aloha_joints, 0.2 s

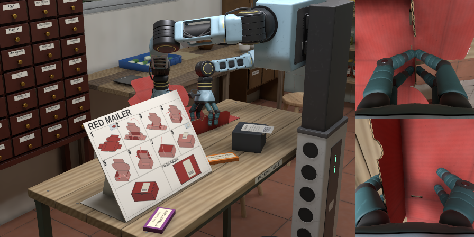R joints 40 19 -68 84 57 -80 67, 396 -2 30, -14 23 -96, 97 -16 -18, 80, tips 18 -48 131, 19 48 131, -19 48 131, -19 -48 130. L joints 85 27 -120 79 92 -58 -47, 500 149 62, 0 0 -100, 18 98 0, 0, tips 19 6 130, 19 -6 130, -19 -8 131, -19 8 131. Torso joints 773. Base. Camera -692 1664 739, 56 -76 -33, -81 -59 -1
[1.483, 0.468, -2.091, 1.382, 1.600, -1.009, -0.826, 0.00, 0.019, 0.006, 0.130, 0.019, -0.006, 0.130, -0.019, -0.008, 0.131, -0.019, 0.008, 0.131, 0.693, 0.323, -1.191, 1.473, 1.001, -1.393, 1.168, 0.71, 0.018, -0.048, 0.131, 0.019, 0.048, 0.131, -0.019, 0.048, 0.131, -0.019, -0.048, 0.130, 0.773, 0.000, 0.000, 0.000]

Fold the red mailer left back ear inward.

[1.495, 0.481, -2.112, 1.421, 1.592, -0.994, -0.800, 0.00, 0.019, 0.004, 0.130, 0.019, -0.004, 0.129, -0.019, -0.003, 0.129, -0.019, 0.004, 0.129, 0.686, 0.307, -1.183, 1.414, 1.043, -1.383, 1.117, 0.71, 0.018, -0.047, 0.131, 0.019, 0.048, 0.131, -0.019, 0.048, 0.133, -0.019, -0.048, 0.131, 0.772, 0.000, 0.000, 0.000]
